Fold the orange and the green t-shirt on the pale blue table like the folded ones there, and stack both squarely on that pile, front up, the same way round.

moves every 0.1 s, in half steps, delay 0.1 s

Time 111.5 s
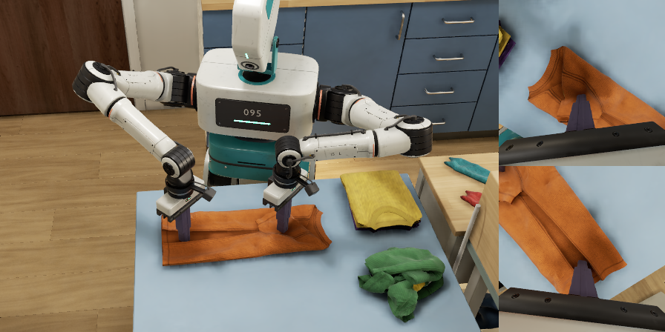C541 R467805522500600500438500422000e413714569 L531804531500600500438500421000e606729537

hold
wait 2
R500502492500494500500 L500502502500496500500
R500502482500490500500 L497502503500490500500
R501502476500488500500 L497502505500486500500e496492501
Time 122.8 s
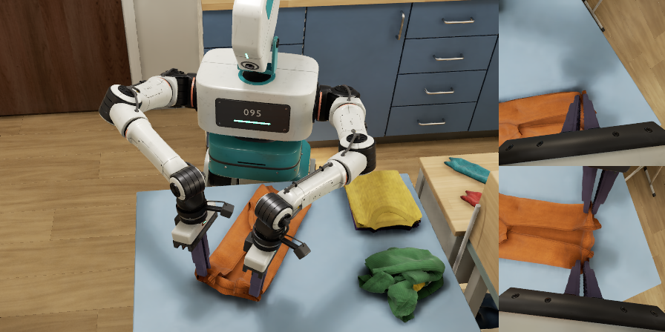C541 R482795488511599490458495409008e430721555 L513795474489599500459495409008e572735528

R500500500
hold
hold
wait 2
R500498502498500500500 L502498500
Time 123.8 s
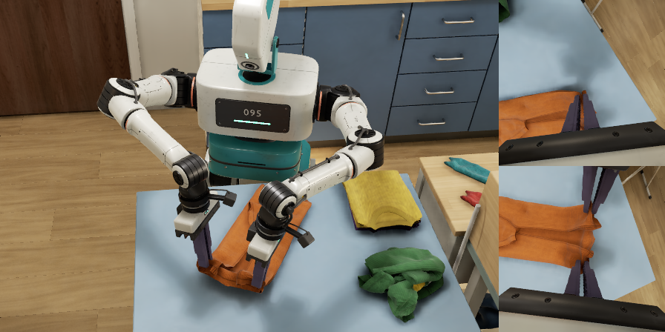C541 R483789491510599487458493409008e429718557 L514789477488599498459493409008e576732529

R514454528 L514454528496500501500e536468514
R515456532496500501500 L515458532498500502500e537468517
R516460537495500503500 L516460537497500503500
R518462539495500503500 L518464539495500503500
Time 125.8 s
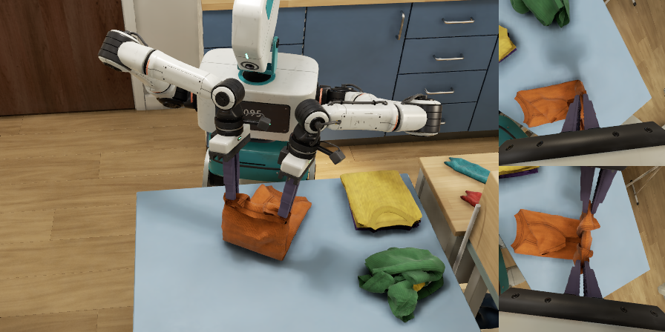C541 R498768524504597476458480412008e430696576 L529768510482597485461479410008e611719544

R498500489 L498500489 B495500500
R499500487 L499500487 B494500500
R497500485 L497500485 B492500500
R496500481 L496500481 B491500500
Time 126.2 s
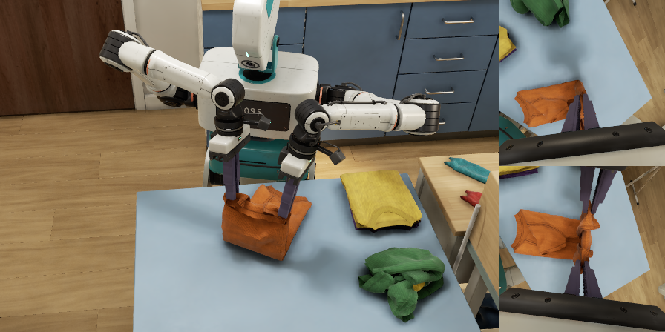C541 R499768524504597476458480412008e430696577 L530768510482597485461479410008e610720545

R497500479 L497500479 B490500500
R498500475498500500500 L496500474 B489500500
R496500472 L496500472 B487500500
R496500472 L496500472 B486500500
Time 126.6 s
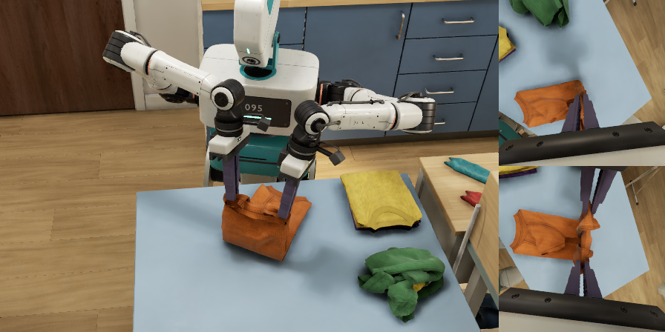C541 R498768523504597475458479412008e432698579 L529768509482597485461479410008e608720548

R497500470 L495500470 B485500500
R495498468 L495500468e483496494 B485500500
R493500468 L495500468 B485500500
R495500466 L494498466 B484500500
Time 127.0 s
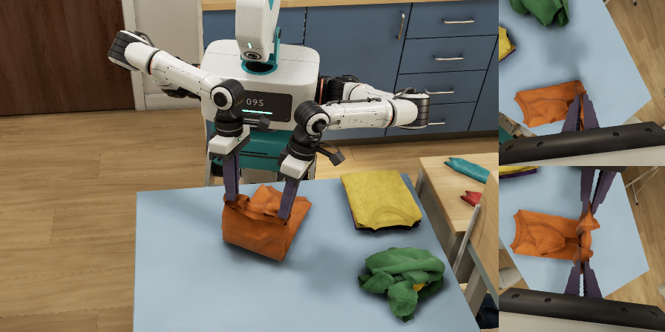C541 R498767523504597476458479412008e434700583 L529768509482597485461479410008e606720553

R495500466 L495500466 B484500500
R495500466 L495500466 B484500500
R494500466 L495500466 B484500500
R495500466e513506489 L494500466 B484500500
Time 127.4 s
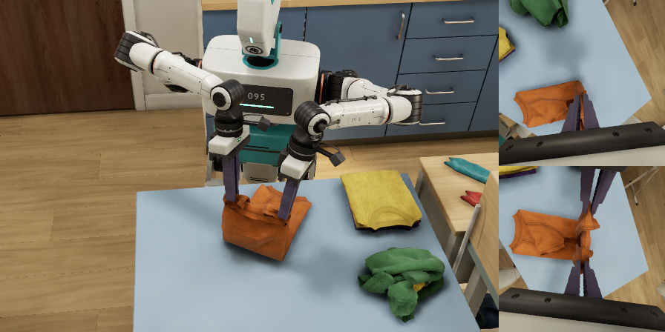C541 R498767523504597476458479412008e437702586 L529768509482597486461479410008e603721558

R495500468e515504489 L495498468 B485500500
R497500470 L495500470 B485500500
R496500472 L497502470 B486500501
R496500474 L496500474 B487500501
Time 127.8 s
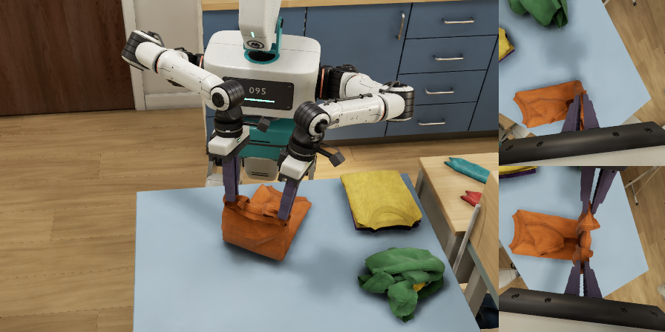C541 R498768523504597476458480412008e441704590 L529768508482597485461479410008e599722562

R496500474 L498498475 B488500500
R495500476 L495500476 B490500499
R496500481 L496500481 B491500500
R498500483 L498500483 B492500500
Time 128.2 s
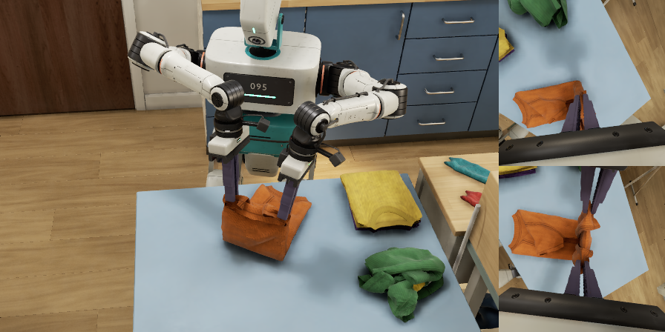C541 R498767522504597475458479412008e444706593 L529767508482597485461479410008e595723566

R499500487 L499500487 B493500500
R498500489 L498500489 B495500500
B497500500
R501500496 L498500498
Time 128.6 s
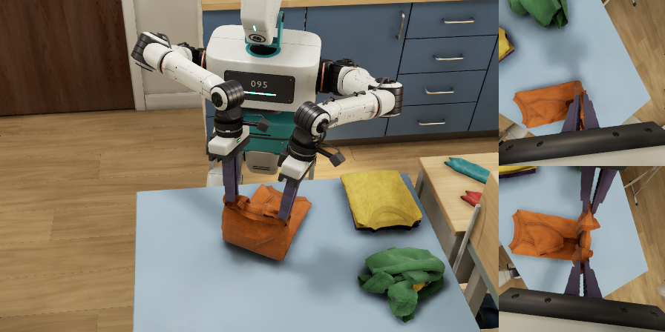C541 R498767522504597475458479412008e445708595 L529768508482597485461479410008e593723568

R500500498
hold
hold
hold
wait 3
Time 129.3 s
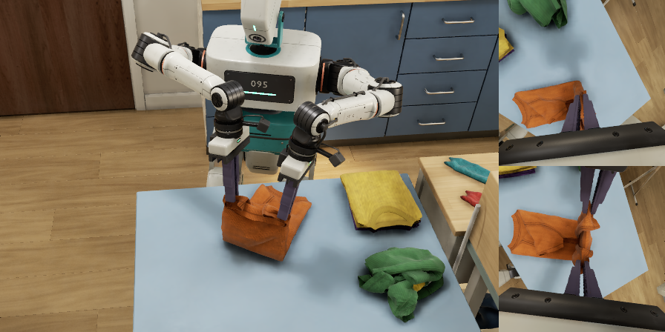C541 R498768522504597475458479412008e446708595 L529768508482597485461479410008e593723568

R509508523496500501500 L509508523496500501500
R518514545491500504500 L520514546493500505500
R521512552490500506500 L525510553490498506500
R520508548491500504500 L522508546491498504500
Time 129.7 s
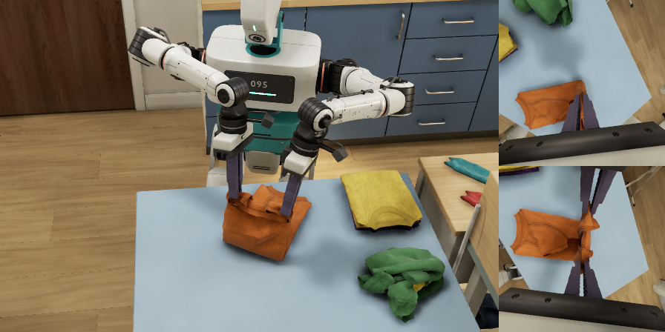C541 R501769528502596471459474413007e444705597 L532769514480596481462475411008e601724570

R519510543491500504500 L519510543491500504500
R519510541491500504500 L519512543491500504500e555504527
R521514542491500504500 L519514543493500505500e551506526
R519516541491502504500 L517516541493500505500e548510525
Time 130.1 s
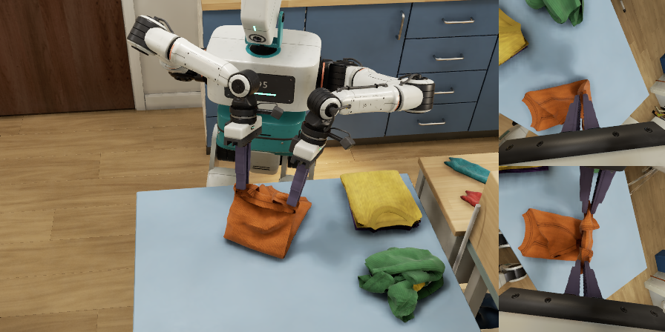C541 R505772538499593464459467415007e443700602 L536772524477594473463466413008e615725576

R518518539493502505500 L518520539493500505500e546512525
R518522537493500505500 L518522539491500504500
R516524537491500504500 L516524537491500504500
R515526534491500504500 L517526535491500504500
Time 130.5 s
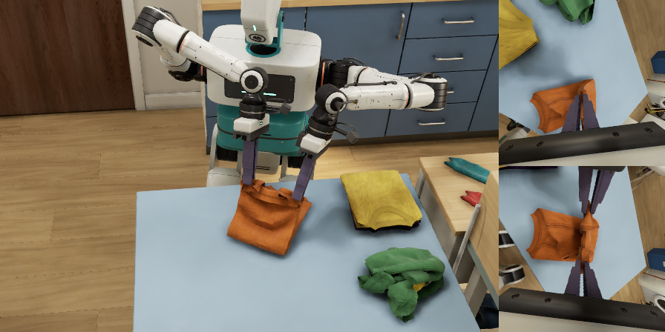C541 R509776547496590458460459418007e446696606 L540776533474590466465459416007e625728582

R515528532491500504500e531482517 L516528530491500504500
R516530530491500504500 L514532528493500505500
R512532527491502504500 L514532528493500505500
R511534525491502504500 L512534527491500504500
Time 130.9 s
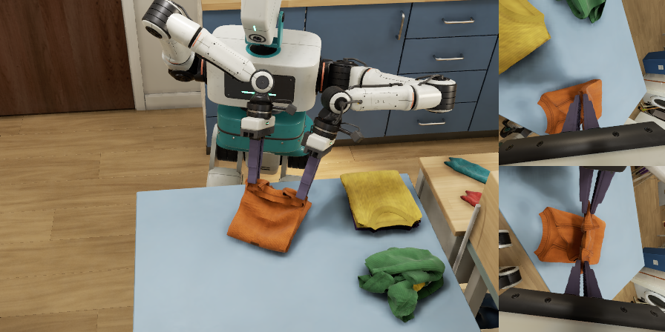C541 R512783554493587451461452421007e452692609 L543783540471587460467452419007e633732587

R511534523491500504500 L511536523491500504500
R512536521491500504500 L510536521493500505500
R508538518491500504500 L508538518491500504500
R507538516491500504500 L507540516491500504500
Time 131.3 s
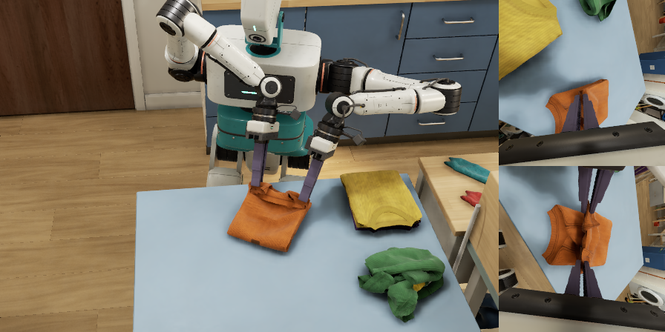C541 R514791559489583445462445425007e461691611 L545790545468583454468445423007e639738592

R505540513491500504500 L506540512491498504500
R504538509491500504500e545512492 L504536509491498504500
R503522505e527510492 L503522507495500503500
Re507504495 L502508502
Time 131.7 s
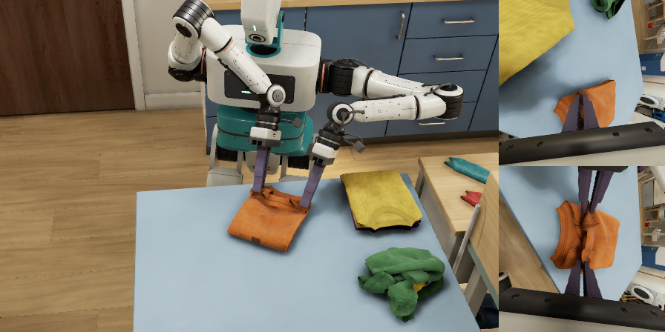C541 R516799561487578439464439429007e472692610 L547799547466579448471439426007e643744595

R500500500500500500500
hold
hold
hold
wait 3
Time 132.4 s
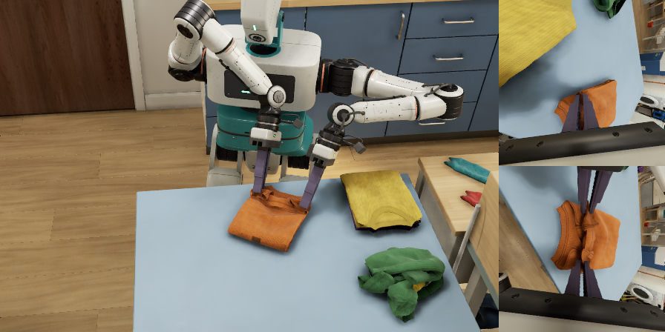C541 R516799561487578439464439430007e473692610 L547799547466578448471439426007e643744596

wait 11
R497496495502500498511 L497496495502500498511
R496492491505500497529 L496492491505500497529
R496492491505500497500 L496490491505500497500
R497494495507500497500 L497494495507500497500
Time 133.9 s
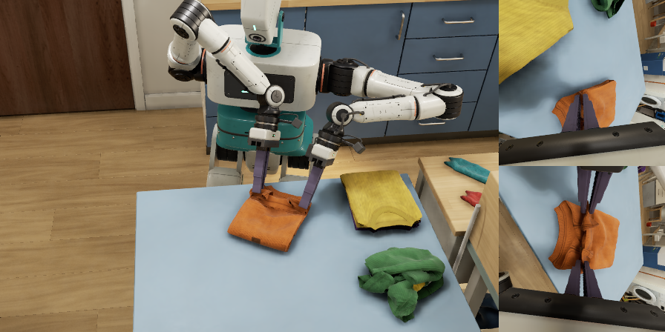C541 R515798560488580441463441428008e470692609 L546798546467580450470441425015e642743595

R498498498509500498500 L498498498509502496500
R500500500509500496500 L500500500509502496500
R502502502509500496500 L502500502509500496500e491484494
R503500503509498496500 L502500502509500496500
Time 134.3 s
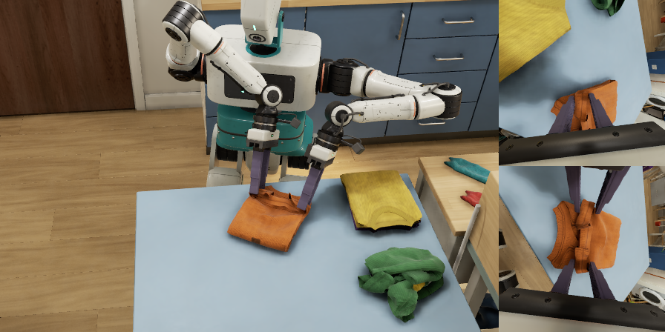C541 R515797560490584446462447425036e465693608 L546797546469584456468447422036e640741592

R505500507512498494500 L503502507510500494500
R506502512512500494500 L506504512512500494500
R508504520512500494500 L508502518512500494500
R511502525512498494500 L511502525512502494500
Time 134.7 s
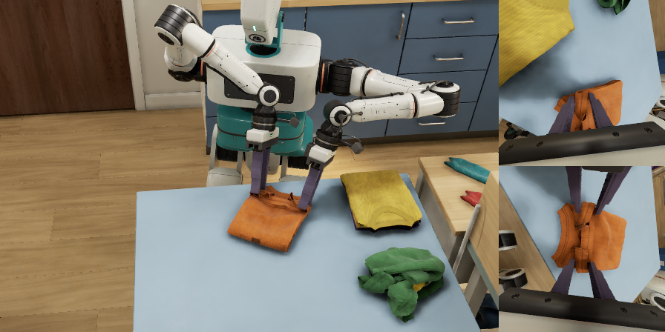C541 R516798562494588453460455420036e461695606 L547798548472589463466455418036e639739591

R512502527512498494500 L512502527512502494500
R512504527512500494500 L514504528512500494500
R512504527511500496500 L512504527512500494500
R511502525511498496500 L511502525512500494500
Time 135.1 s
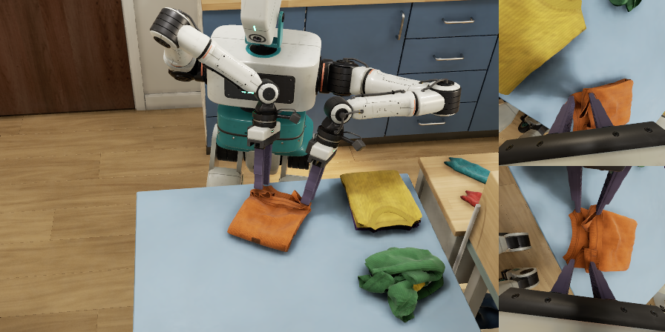C541 R518798568498592461459464416036e458696604 L550799554476592471464463414036e639738591

R508502518512498494500 L508500518512500494500
R506500512513500495500 L506500512513502495500
R503494505513500495500 L503494505513502495500
R502484500512500494503 L502486500512500494503
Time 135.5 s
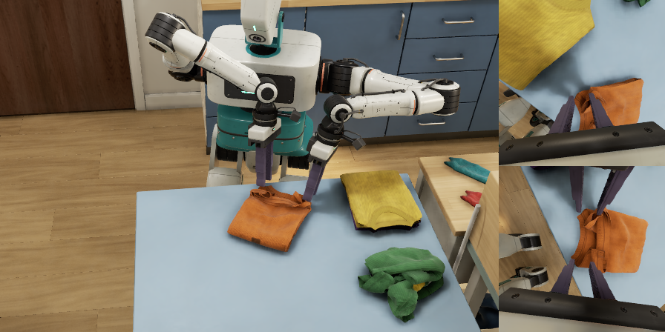C541 R520798571501595470459473413036e455698602 L551798557479596480462473412036e638737591

R498472500510500494500 L498472500510500494500
R498462498510498494504 L498462498510500494504
R499454496512498494500 L499454496512500494500
R497454493511500496500 L497454493511500496500e479470491
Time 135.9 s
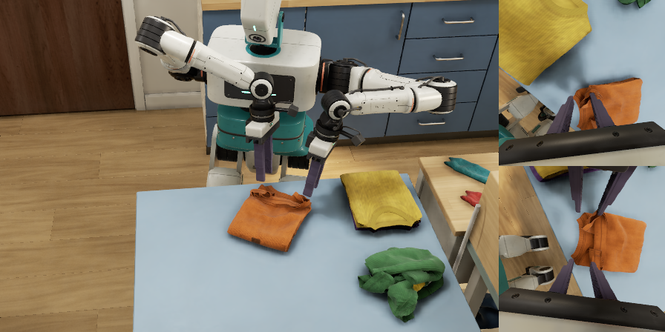C541 R520792571506597478459482411040e448700601 L551792557483598488461482410040e634734588

R499470496 L497470495e485480494
R500490500502500500500 Le496494499
R500500500 L500500500500500500500
hold
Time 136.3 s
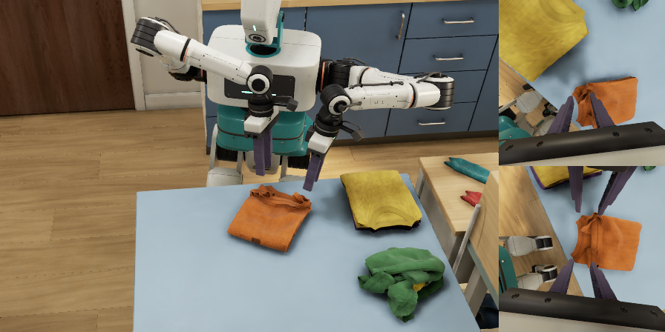C541 R520786570507598482459486410040e445701601 L551786556485598491460486409040e631730586

hold
hold
R491500475505500497490 L489500477505500497490
R481502450508500494480 L476502453509502496480
R476504443510500494500e477528482 L469506446512502494500
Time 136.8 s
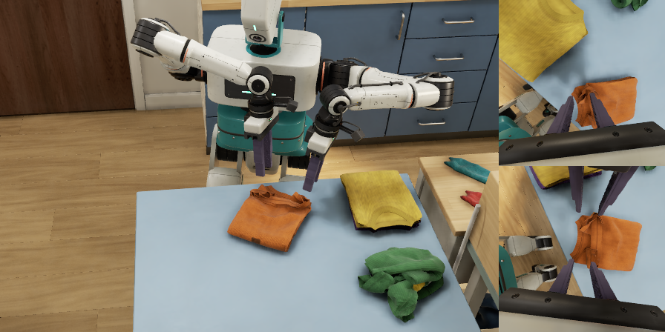C541 R519786568507598483459487410040e444702600 L550786555485599493460487409040e630729585

R479504450510498494470e483526484 L474506453510500494470
R483506457510498494500 L478504460509500496500
R484508461510500494483 L479506465509500496480
R487508466509500496500 L482508469509500496500
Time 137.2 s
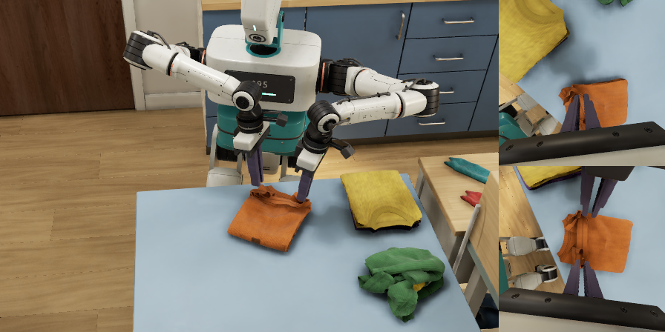C541 R515787557513599491459497409010e440709596 L544787544489599502459497409010e618729576

R492510473507500495500 L485512476507500495500
R494522480507500495500 L486522482505500497500
R496532483 L487532487504500499500
R497538487502498498500 L490538490504500499500
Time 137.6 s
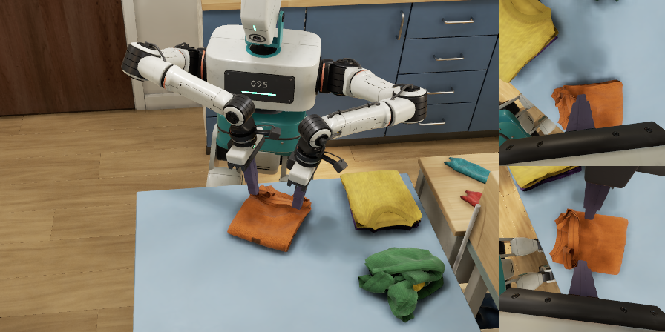C541 R512790551516599498459505409000e438715592 L540790538492599508459504409000e610730571

R498540491502498498500 L494540492502500498500e488512491
R499534496502500498500 L497534495e495504497
R500524498 L500524500500500500500e500506498
R500518500 L500518502
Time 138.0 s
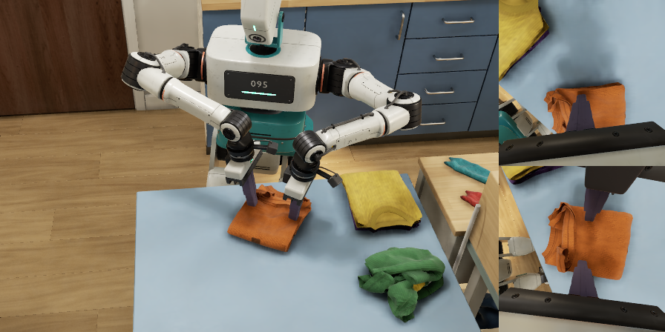C541 R512799549517599500460507409000e438720590 L539799537493599511459507409000e607733569

R500516500 L500518500
R500512500 L500514500
R500508500 L500508500
hold
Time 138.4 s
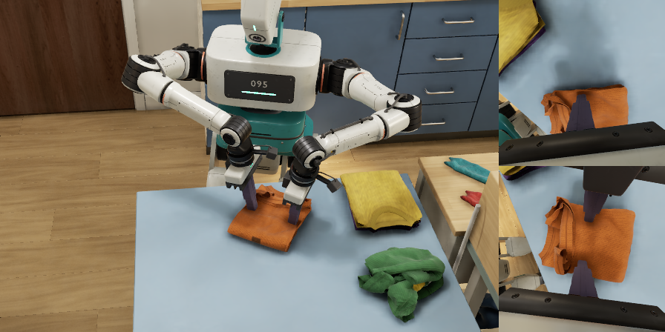C541 R512802549517599500460507409000e438721589 L539802537493599511459507409000e607735569

R500502500
hold
hold
hold
hold
hold
hold
hold
hold
hold
hold
L500502500
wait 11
R501502504500500500510 L503502503500500500510
R505502507500500500516 L505502507500500500516
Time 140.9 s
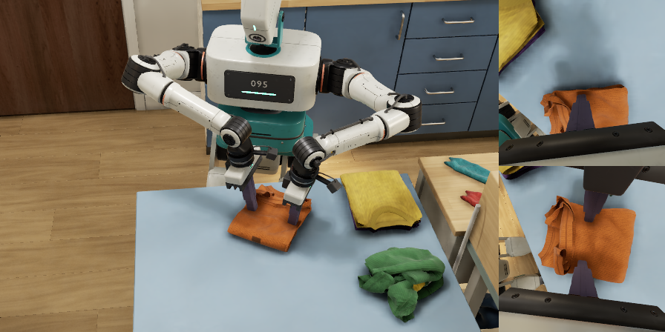C541 R512802549517599500460507409000e438721589 L539802537493599510459507409000e608735569

R505502507 L504502509
R504502509500500500524 L504502509500500500524
R504502509 L504502509
R505500507500500500520 L503500507500500500514
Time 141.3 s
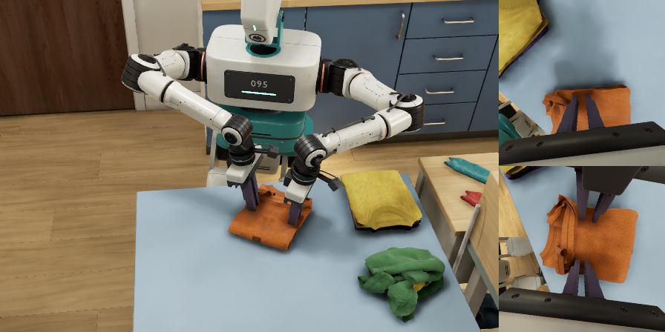C541 R513802551517599500460507409022e438720589 L540803539493599510459507409024e609735569

R503500507 L503502507
R505500507500500500508 L505502507500500498508
R504502509 L505500507
R504502509500500500509 L505500507502500500508
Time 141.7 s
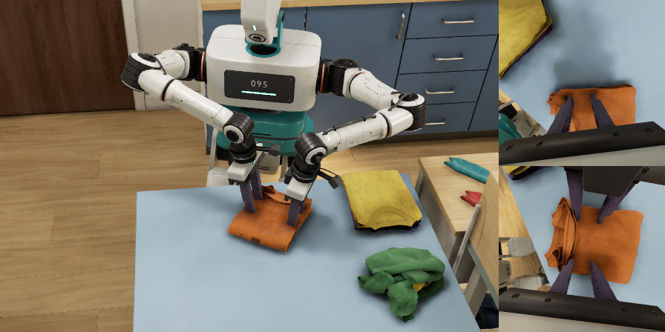C541 R514802552517599499460506409039e438720589 L540802540493599510459507409040e610735570

R505500507 L504502509
R505500507502500500508 L505502507500500500508
R504500509 L505502507
R503500507500500500508 L505500507500500500508
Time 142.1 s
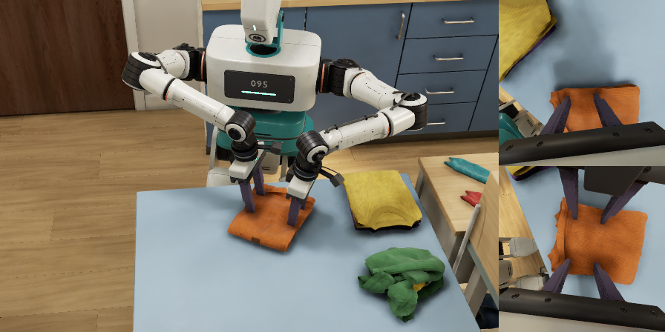C541 R514802554517599500460507409056e439719589 L541802542493599510459507409056e612735571

R505500507 L504500509
R502500509500500500508 L504502509500500498508
R504502509 L505502507
R503502507500500500508 L505500507502500500508
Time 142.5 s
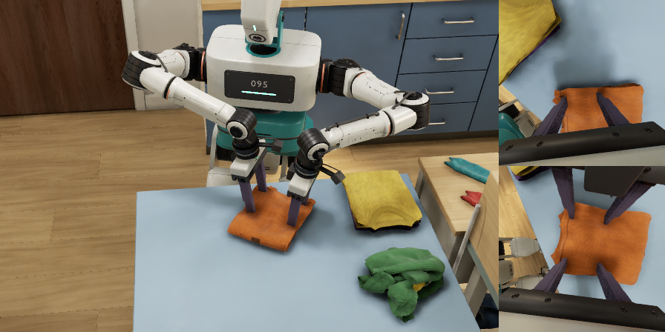C541 R515802556517599500460506409072e439719590 L542802544493599510459506409072e613735571

R504500509 L504502509
R504500509500500498508 L504502509500500500508
R504502509 L504500509
R503500507502500500508 L505500507500500498508
